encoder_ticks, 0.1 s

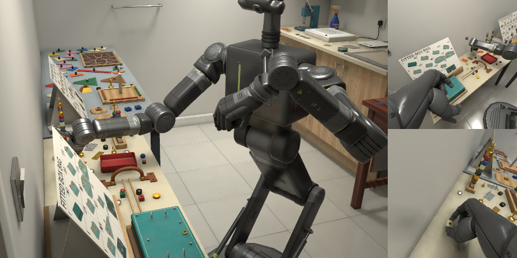R joints 48 13 2 49 -30 -85 111, 610 -466 40, 39 -9 -92, -38 -92 -7, 5, tips 15 32 124, 16 60 125, 6 44 69, -10 40 61, -21 40 55. L joints 75 52 -39 99 103 -91 15, 431 203 375, -27 -28 -92, -76 65 2, 29, tips 15 -16 124, 15 -78 125, 6 -44 74, -10 -41 66, -22 -39 59. Torso joints 344. Base. Camera 1232 872 826, -64 -65 -41, -71 70 1
2593,2190,2068,2609,1704,1078,3306,5,15,32,124,16,60,125,6,44,69,-10,40,61,-21,40,55,2896,2641,1610,3177,3221,1008,2215,29,15,-16,124,15,-78,125,6,-44,74,-10,-41,66,-22,-39,59,344,0,0,2048

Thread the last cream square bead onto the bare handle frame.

2507,2224,2079,2796,1750,1011,3218,0,16,46,119,18,47,120,6,44,66,-10,41,58,-21,41,53,2896,2641,1609,3178,3221,1009,2215,30,15,-16,124,15,-77,125,6,-43,74,-10,-41,65,-21,-39,59,344,0,0,2048
